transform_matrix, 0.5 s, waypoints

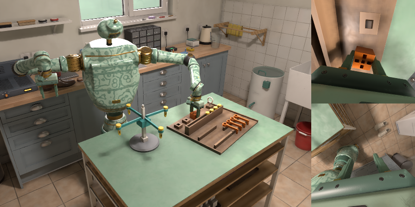R 336 -393 275, -1 0 -100, 1 -100 0, 60. L 429 470 29, 0 0 -100, -95 -32 0, 47. Base. Camera 1763 -230 904, -84 27 -47, 31 95 -1
right matrix: 1.000 0.014 -0.015 0.336 0.014 -1.000 -0.003 -0.393 -0.015 0.003 -1.000 0.275; gripper: 0.060
left matrix: 0.317 -0.948 0.002 0.429 -0.948 -0.317 0.000 0.470 0.000 -0.002 -1.000 0.029; gripper: 0.047
base: 0.000 0.000 0.000

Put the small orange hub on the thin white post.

right matrix: 1.000 0.013 -0.007 0.336 0.013 -1.000 0.003 -0.394 -0.007 -0.003 -1.000 0.274
left matrix: 0.327 -0.945 0.006 0.429 -0.945 -0.327 -0.001 0.469 0.003 -0.005 -1.000 0.048; gripper: 0.037
